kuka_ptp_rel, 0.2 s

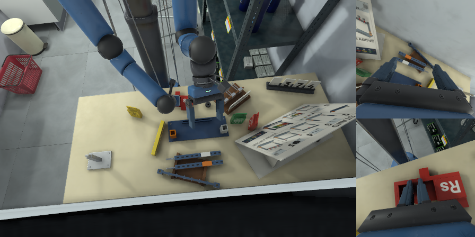R joints -43 25 51 27 -101 49, 308 132 24, -59 6 -81, 11 99 0, 14. L joints 6 4 128 2 -90 -165, 552 260 286, 67 4 -74, 27 -94 20, 94. Torso joints 832. Base. Camera 774 187 848, -39 -3 -92, 6 100 -6

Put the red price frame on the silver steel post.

R: PTP_REL {A1 0.17, A2 -1.01, A3 4.22, A4 0.25, A5 -2.92, A6 1.34}
R: GRIP(0.0)
L: PTP_REL {A1 -0.03, A2 -0.03, A3 0.05, A4 -0.02, A5 -0.01, A6 0.02}
